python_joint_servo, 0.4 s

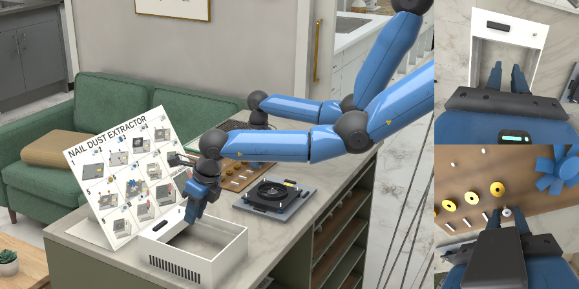R joints 32 14 79 0 -94 15, 453 -452 28, 0 0 -100, -74 -68 0, 32. L joints -13 45 45 9 -74 152, 717 34 131, 24 -20 -95, -64 -77 1, 24. Torso joints 829. Base. Camera 803 1247 864, -11 -91 -40, -99 13 -2
right.servo_j([0.567, 0.245, 1.381, 0.001, -1.632, 0.259])
right.gripper.move(0.032)
left.servo_j([-0.229, 0.785, 0.778, 0.150, -1.284, 2.655])
left.gripper.move(0.024)
torso.move(0.829)
base.move(0.000, 0.000, 0.000)

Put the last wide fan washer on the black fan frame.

right.servo_j([0.567, 0.245, 1.382, 0.001, -1.633, 0.251])
right.gripper.move(0.008)
